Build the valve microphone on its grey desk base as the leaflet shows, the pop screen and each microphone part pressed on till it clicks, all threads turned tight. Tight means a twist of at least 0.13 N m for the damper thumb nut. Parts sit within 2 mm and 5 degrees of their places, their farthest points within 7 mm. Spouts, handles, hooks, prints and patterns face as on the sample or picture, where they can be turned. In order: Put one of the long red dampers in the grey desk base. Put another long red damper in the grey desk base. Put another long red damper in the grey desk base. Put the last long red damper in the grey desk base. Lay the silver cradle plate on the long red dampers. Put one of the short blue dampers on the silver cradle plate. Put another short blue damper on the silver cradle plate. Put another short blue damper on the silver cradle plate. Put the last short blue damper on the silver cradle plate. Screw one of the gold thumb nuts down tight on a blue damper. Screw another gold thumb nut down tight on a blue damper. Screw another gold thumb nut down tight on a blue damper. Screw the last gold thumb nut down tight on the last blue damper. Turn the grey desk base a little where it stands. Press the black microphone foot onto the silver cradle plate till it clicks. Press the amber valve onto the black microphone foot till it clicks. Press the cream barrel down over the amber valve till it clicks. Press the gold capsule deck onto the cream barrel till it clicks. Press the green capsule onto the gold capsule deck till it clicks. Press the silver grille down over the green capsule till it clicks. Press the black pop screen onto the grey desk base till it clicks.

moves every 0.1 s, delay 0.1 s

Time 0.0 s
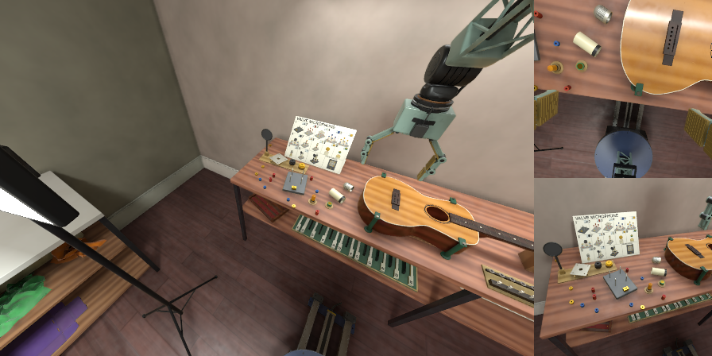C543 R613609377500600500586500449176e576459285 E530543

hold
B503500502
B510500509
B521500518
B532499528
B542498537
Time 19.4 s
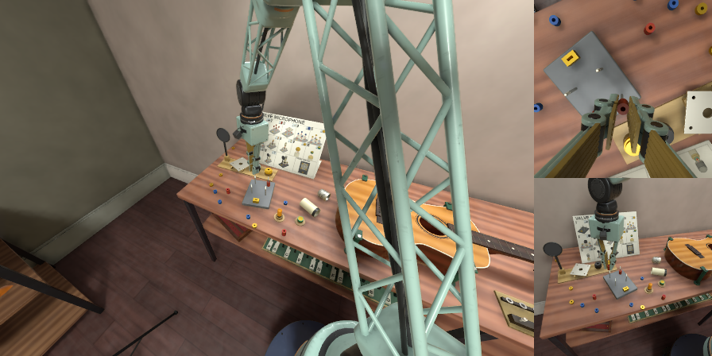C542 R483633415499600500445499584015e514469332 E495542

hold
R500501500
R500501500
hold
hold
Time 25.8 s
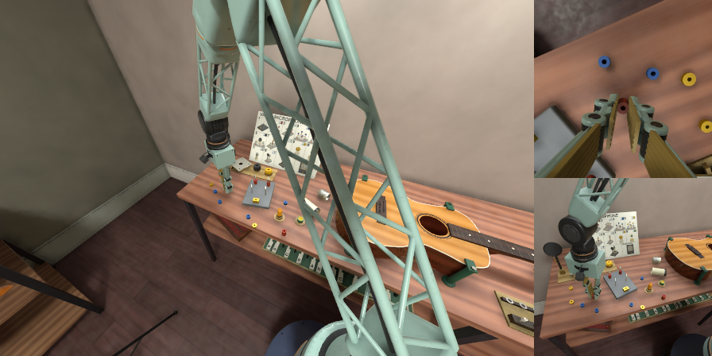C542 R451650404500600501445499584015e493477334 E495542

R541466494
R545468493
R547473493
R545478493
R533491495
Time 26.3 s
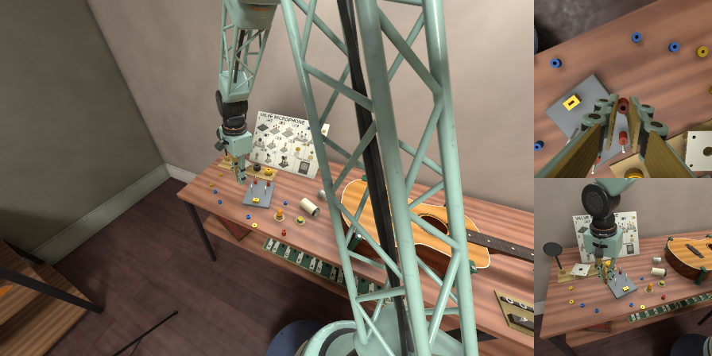C542 R470635401498600501445498584015e508466325 E495542

R519503497
R508508499
R502505499
R500502500
R499502500
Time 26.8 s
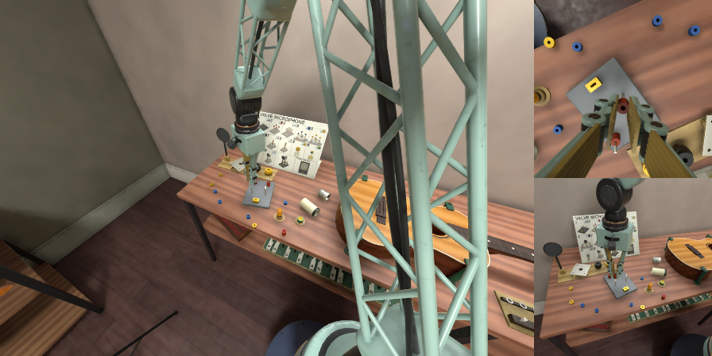C542 R480634399500600500445500584015e513464324 E495542

hold
hold
hold
R501504500
R501509500
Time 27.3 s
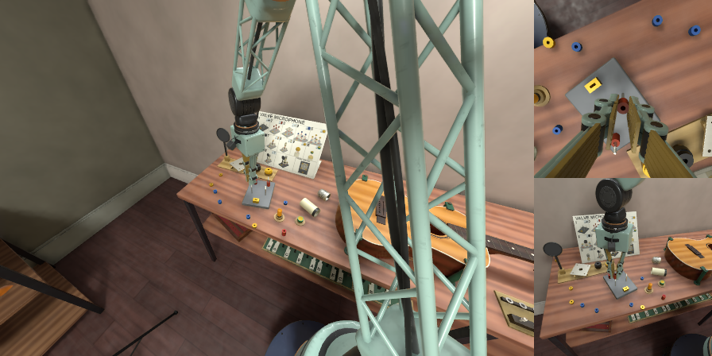C542 R480635399500600500445500584015e512464324 E495542

R500514500
R500518500
R500524501
R500529500
R500525500
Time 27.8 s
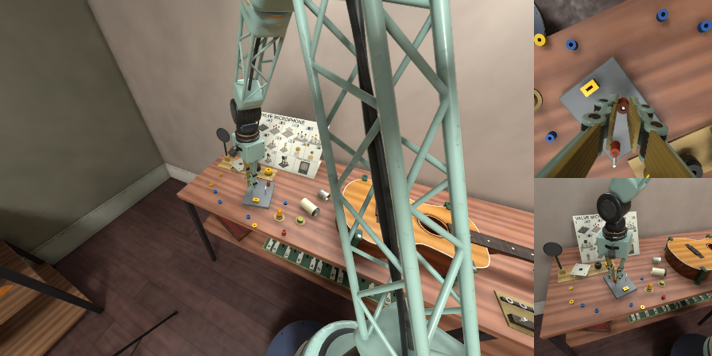C542 R480644399500600500445500584015e510468329 E495542

R500517500
R500508500
hold
hold
R500500500500500500517
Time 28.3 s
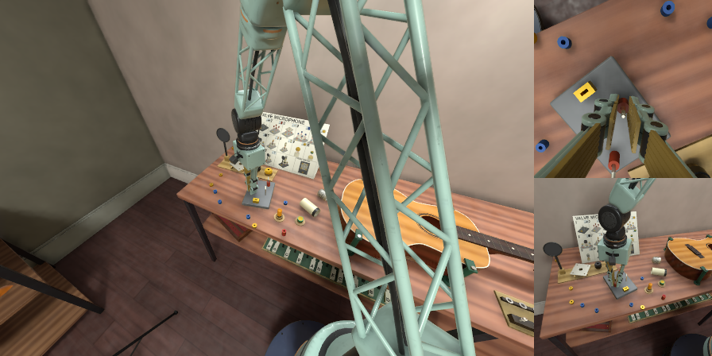C542 R480650399500600500445500584015e508471334 E495542

hold
hold
hold
R500500500
hold
hold
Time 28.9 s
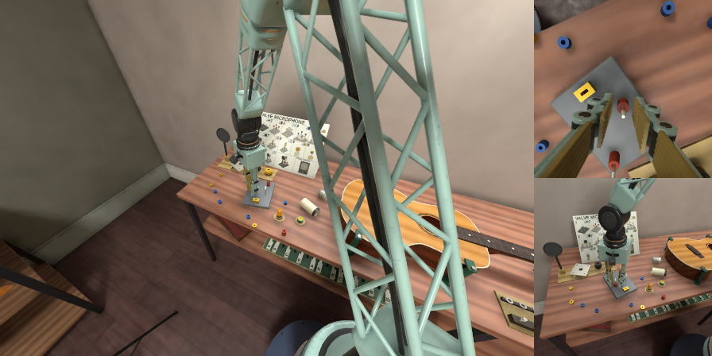C542 R480650399500600500445500584032e508471334 E495542

hold
R500492500
R500482500
R500468500
R502461497
R510467485499496501500
R519481472498492502500
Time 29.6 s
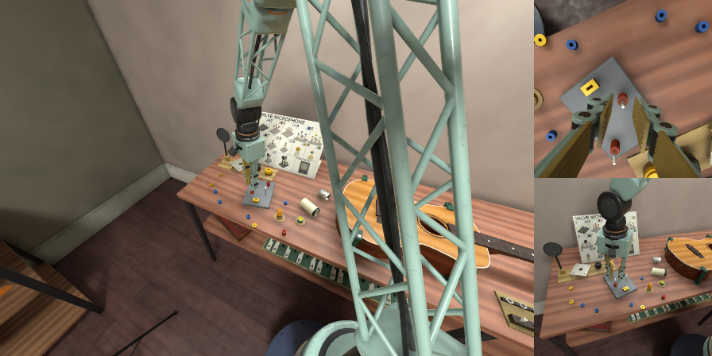C542 R480639398500600501445499584032e512466326 E495542

R526496463497489502500
R529503458497488502500
R530508456497487502500
R530508456496487502500
R530508457496488501500
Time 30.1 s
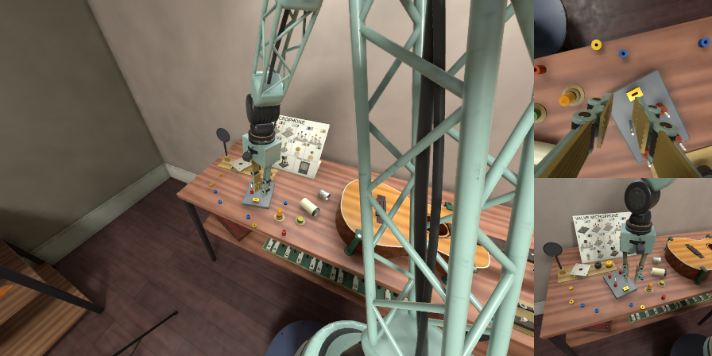C542 R492635380496600498431498572032e521457314 E495542

R530508456496488501500
R529509456496488501500
R529509458495487501500
R527512461495488500500
R524514465496490500500
